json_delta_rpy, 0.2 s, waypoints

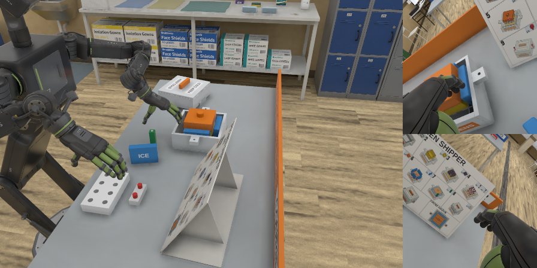R 468 -387 297, 0 0 -100, 100 0 0, 96, tips 15 -25 116, 21 118 116, 4 119 118, -12 119 114, -28 112 97. L 486 88 147, 1 0 -100, -98 -20 -1, 96, tips 15 26 115, 21 -119 116, 4 -120 117, -12 -120 113, -29 -117 93. Base. Camera 879 -984 865, -17 81 -57, 98 20 -1

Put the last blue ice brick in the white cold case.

{"right": {"position": {"x": 0.1, "y": 0.1, "z": 0.1}, "rotation": {"roll": 0.0, "pitch": -0.1, "yaw": 0.0}, "thumb": {"thumb_x": -0.2, "thumb_y": -0.1, "thumb_z": -0.2}, "index": {"index_x": 0.1, "index_y": 0.0, "index_z": 0.0}, "middle": {"middle_x": 0.0, "middle_y": 0.2, "middle_z": 0.0}, "ring": {"ring_x": 0.0, "ring_y": 0.2, "ring_z": -0.1}, "little": {"little_x": -0.8, "little_y": 2.3, "little_z": -2.4}}, "left": {"position": {"x": -27.5, "y": -41.3, "z": -11.0}, "rotation": {"roll": -0.2, "pitch": 0.5, "yaw": 2.3}, "thumb": {"thumb_x": -0.2, "thumb_y": 0.3, "thumb_z": -0.2}, "index": {"index_x": -0.1, "index_y": -0.8, "index_z": -0.7}, "middle": {"middle_x": 0.0, "middle_y": -0.5, "middle_z": -0.1}, "ring": {"ring_x": 0.1, "ring_y": 0.0, "ring_z": -0.1}}}
